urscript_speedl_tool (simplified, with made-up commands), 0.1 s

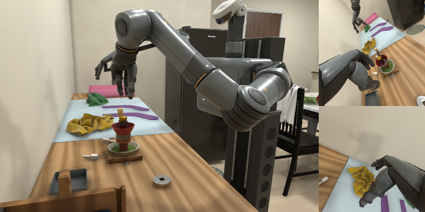R -247 116 1160, 1 100 0, -100 1 0, 96, tips 17 -13 122, 29 106 123, 6 107 125, -13 40 67. L -102 122 734, 0 100 1, 43 1 -90, 46, tips 17 -15 124, 26 -78 125, 6 -78 125, -13 -40 66. Base. Camera 1204, 0 22 98, 100 -1 0

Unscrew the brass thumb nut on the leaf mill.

right: speedl(in_tool([0.000, 0.000, 0.000, 0.00, 0.00, 0.00]), a=5)
right: rq_move(0)
right: set_thumb([0.000, 0.000, 0.000])
right: set_index([0.000, 0.000, 0.000])
right: set_middle([0.000, 0.000, 0.000])
right: set_ring([0.000, 0.000, 0.000])
left: speedl(in_tool([-0.005, -0.185, 0.019, 0.05, -0.01, 1.40]), a=5)
left: rq_move(132)
left: set_thumb([0.000, 0.000, 0.000])
left: set_index([0.000, 0.000, 0.000])
left: set_middle([0.000, 0.000, 0.000])
left: set_ring([0.000, 0.000, 0.000])
set_base([0.000, 0.000, 0.00])
